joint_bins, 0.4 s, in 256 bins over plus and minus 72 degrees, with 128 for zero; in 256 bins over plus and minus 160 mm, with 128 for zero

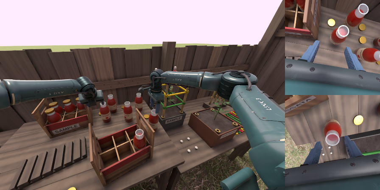R joints 101 42 -105 81 -80 84 -54, 539 -259 193, 0 0 -100, 100 1 0, 60. L joints 108 13 -120 68 -93 54 61, 670 83 216, 54 1 -84, 1 -100 0, 66. Torso joints 411. Base. Camera 115 -30 563, 82 -29 -50, -33 -94 0

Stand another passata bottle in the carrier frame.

122 128 127 128 125 122 129 138 128 128 128 128 128 128 128 154 128 128 128 128
